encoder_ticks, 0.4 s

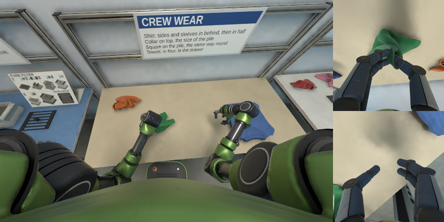R joints 34 3 111 40 -102 113, 447 -389 967, 0 0 -100, -70 -71 0, 38, tips 0 -28 146, 12 27 147, -12 27 147. L joints -29 -9 123 -37 -100 -93, 420 95 962, 19 -17 -97, 44 89 -8, 0, tips 0 10 144, 12 -3 146, -12 -2 145. Torso joints 715. Base. Head 0 60. Camera 99 -1 1703, 50 0 -87, 0 -100 0
2440,2081,3316,2505,883,3339,38,0,-28,146,12,27,147,-12,27,147,1714,1940,3450,1626,912,994,0,0,10,144,12,-3,146,-12,-2,145,715,0,0,2048,2049,2733

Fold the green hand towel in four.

2269,2097,3295,2497,916,3367,38,0,-28,146,12,27,147,-12,27,146,1714,1940,3450,1627,912,994,0,0,-21,123,12,21,131,-12,22,131,715,0,0,2048,2049,2733
